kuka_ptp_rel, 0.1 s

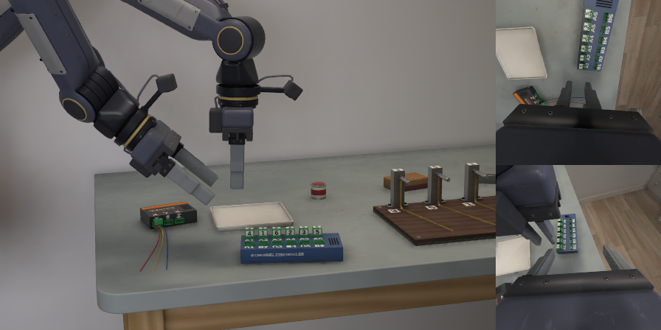R joints -42 52 -7 110 -105 42 134, 522 17 131, 75 -8 -66, -10 -99 0, 95. L joints -15 55 -1 69 -20 65 20, 573 84 123, -4 0 -100, -9 -100 0, 24. Torso joints 533. Camera 485 -1128 436, 8 97 -23, 100 -9 -3

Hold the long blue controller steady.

R: PTP_REL {A1 0.21, A2 4.22, A3 0.21, A4 -2.92, A5 -1.38, A6 0.79, A7 2.19}
L: PTP_REL {A1 0.34, A2 2.32, A3 -0.13, A4 -1.58, A5 -0.06, A6 -0.84, A7 -0.11}
